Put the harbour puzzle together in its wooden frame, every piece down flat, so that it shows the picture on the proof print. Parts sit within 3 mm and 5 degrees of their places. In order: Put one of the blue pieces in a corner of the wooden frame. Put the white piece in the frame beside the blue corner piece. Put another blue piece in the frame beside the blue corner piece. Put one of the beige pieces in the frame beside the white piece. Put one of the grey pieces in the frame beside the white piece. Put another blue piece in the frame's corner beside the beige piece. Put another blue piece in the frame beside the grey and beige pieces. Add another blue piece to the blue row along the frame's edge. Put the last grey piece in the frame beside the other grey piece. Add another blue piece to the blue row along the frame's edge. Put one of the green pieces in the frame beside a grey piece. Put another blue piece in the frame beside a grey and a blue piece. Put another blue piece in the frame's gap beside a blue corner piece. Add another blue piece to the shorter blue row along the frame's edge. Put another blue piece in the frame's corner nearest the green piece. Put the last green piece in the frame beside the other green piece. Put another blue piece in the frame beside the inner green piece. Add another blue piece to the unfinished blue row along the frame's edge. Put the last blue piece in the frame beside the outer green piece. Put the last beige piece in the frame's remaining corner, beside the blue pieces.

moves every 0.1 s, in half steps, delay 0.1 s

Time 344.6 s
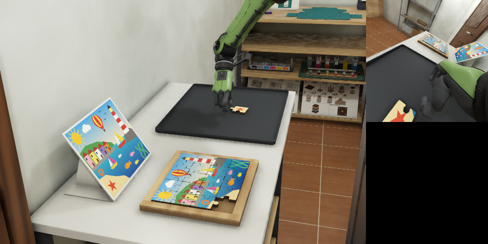C524 R535650608511599495468499405031t515515608i516578608m507544574r490541566e572548611

B500500470
R499500497 B500500481
B500500492
R500500496
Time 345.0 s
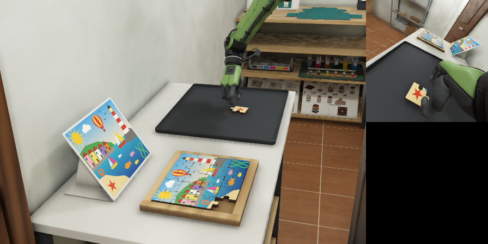C524 R542650620510599494458499409031t515515608i516578608m507544574r490541566e580548620

hold
R500498500
hold
hold
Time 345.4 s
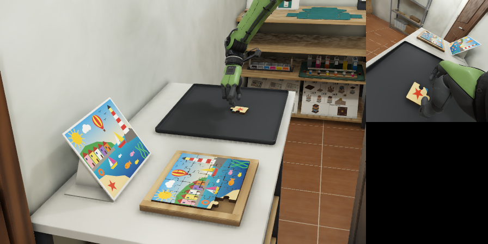C524 R542650620511599494459499409031t515515608i516578608m507544574r490541566e579547620

R505516504504500506500t500498501i499502502
R509532510508502512500
R508532507508502512500
R506526502506500511500t500499501
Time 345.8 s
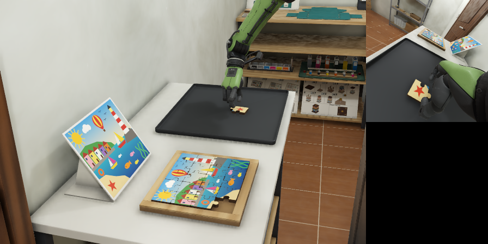C524 R543655622505600497458500409033t515514609i515580610m507544574r490541566e582550620

R503518499
R500510500503500503500
R498504499501500503500
hold
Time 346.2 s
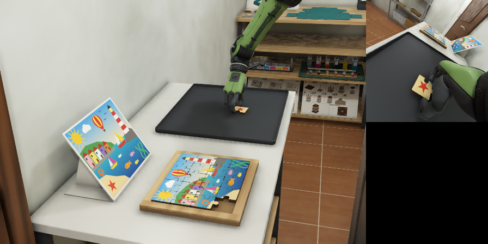C524 R543658622501600500458500409034t515513609i515580610m507544574r490541566e584552620

hold
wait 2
R502500501
hold
hold
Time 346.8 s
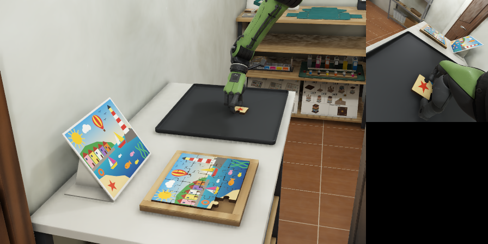C524 R543658622500600500458500409034t515513609i515580610m507544574r490541566e584553620

R500498500
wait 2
Rt501505497i501495497
hold
Rt501505497i501495498
Rt501506499i501495500
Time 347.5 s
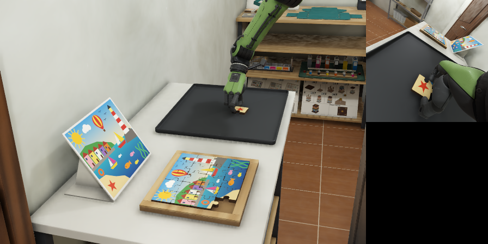C524 R543658622500600500458500409028t516517607i516576607m507544574r490541566e584552620

Rt500502500i500499500
Rt500505499i501495499m500500499r500500498
Rt500508498i501492497m500500497r500500497
Rt500509498
Rm500500497r500500497
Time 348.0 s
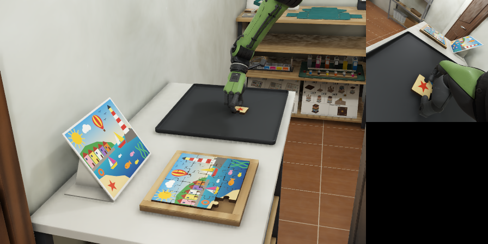C524 R543658622500600500458500409027t517518607i516576608m507544572r490541564e584552620

Rm500500497r500500497
Rm500500497
Rm500500497r500500497
hold
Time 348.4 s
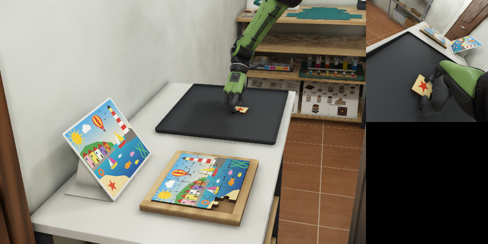C524 R543658622500600500458500409027t517518607i516576608m507544568r490541560e584552620

R500496500m500500497r500501497
R498492499499500497500
R499484497497500492500m500500497r500501498
R498474499494500489500
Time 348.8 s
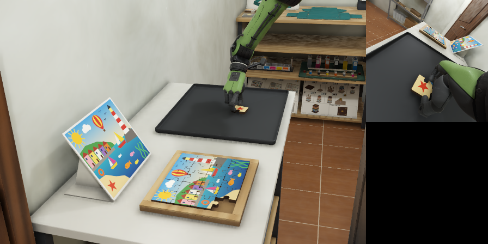C524 R543656621503600499458500409027t517518607i516576608m507544565r490542557e583551620

R483470493496500490500m500501498r500501499
R459470479499500493500
R434470460502500494500
R419468443507502494500
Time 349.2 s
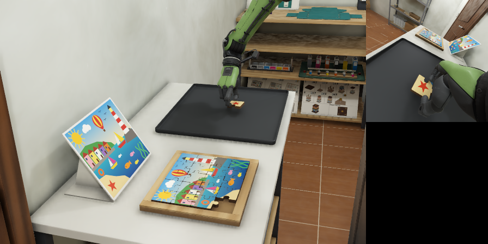C524 R535649617509600497458501409028t517518607i516576608m507545563r490543556e575546618

R415476427509508495500
R415488411508518497500
R419498402506526502500
R422502399506534507500
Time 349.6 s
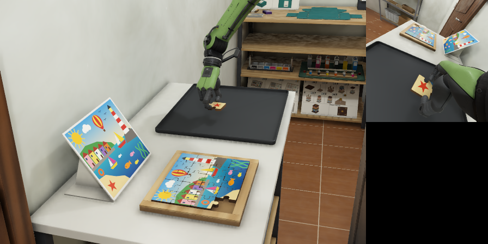C524 R516646599512599502447507415028t517518607i516576608m507545563r490543556e563540612

R427504399504540510500
R434504397502546516500
R443504401499552519500
R453500409496554520500
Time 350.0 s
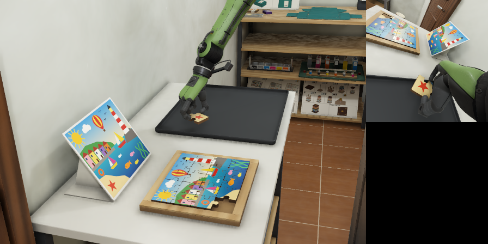C524 R501647577502600501421502439028t517518607i516576608m507545563r490543556e559540608

R463498420494556519500
R473498429492558519500
R483500437491558516500
R489500442493560512500
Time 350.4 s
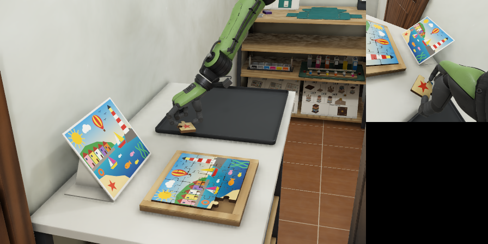C524 R495646561489599497403489478028t517518607i516576608m507545563r490543556e563551606

R495500444494560509500
R500498446494560504500
R506498448496560500500
R511498451496562494500
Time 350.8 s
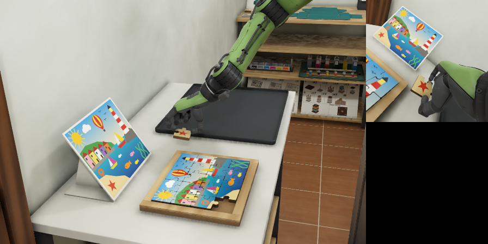C524 R494646550484599499403485518028t517518607i516576608m507545563r490543556e567565599

R516500455497558490500
R520502461500552489500
R523502466501542487500
R523500470501532487500
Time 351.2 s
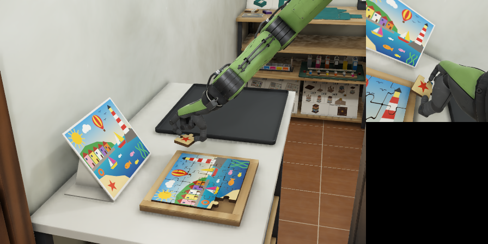C524 R499647539493600502420493560028t517518607i516576608m507545563r490543556e569580579

R517498479501522492500
hold
hold
hold
